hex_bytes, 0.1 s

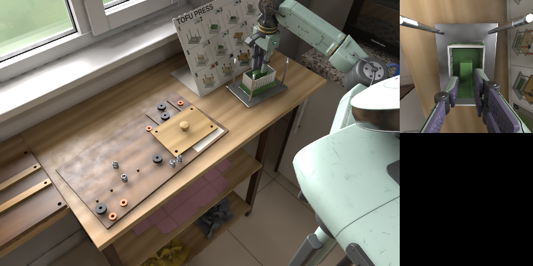R 228 750 968, 0 100 -1, -54 1 84, 24. Base. Camera 864, 0 76 65, 100 -1 0

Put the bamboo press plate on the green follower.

82F7FA7207F57F97FFCDB800800800
